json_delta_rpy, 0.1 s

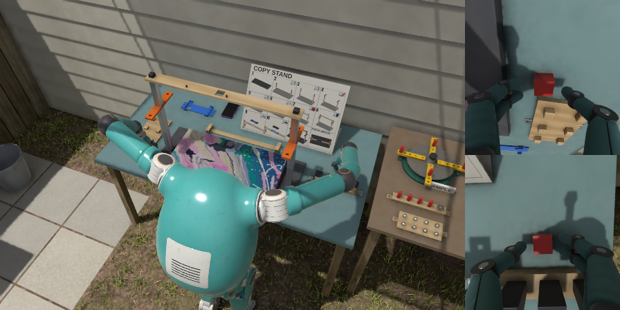R 649 -425 737, 25 0 -97, 0 -100 0, 51, tips 0 -35 146, 12 34 147, -12 34 146. L 421 607 735, 24 4 -97, -14 99 1, 61, tips 0 39 145, 12 -39 147, -12 -39 147. Base. Camera -724 -465 2346, 59 29 -75, 39 -92 -4

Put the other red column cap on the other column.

{"right": {"position": {"x": 0.0, "y": 0.2, "z": -3.9}}, "left": {"position": {"x": -0.3, "y": 0.0, "z": -4.1}, "rotation": {"roll": 0.0, "pitch": 0.0, "yaw": 0.2}, "grip": 0.35}}
